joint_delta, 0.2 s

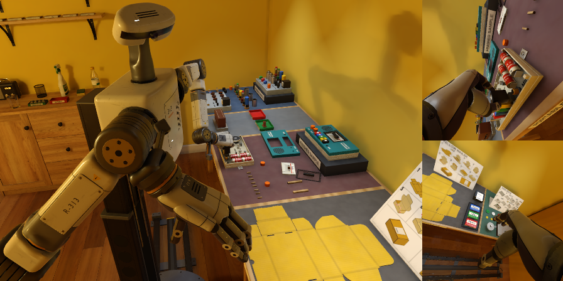R joints -50 71 96 119 93 -98 10, 326 -502 491, 0 0 -100, 100 0 0, 96, tips 15 -12 123, 21 106 124, 4 106 125, -13 107 122, -28 104 102. L joints 19 86 -99 122 -27 -85 99, 231 528 73, -3 69 -73, -98 -18 -13, 15, tips 16 -26 125, 15 -67 125, 7 -45 63, -11 -43 56, -22 -42 51. Torso joints 819. Base. Camera 408 -871 891, -16 86 -48, 99 16 -5

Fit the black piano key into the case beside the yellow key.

L503504503500513512497486t500492498i501508498m500500500r500500500l500500500 B500500500
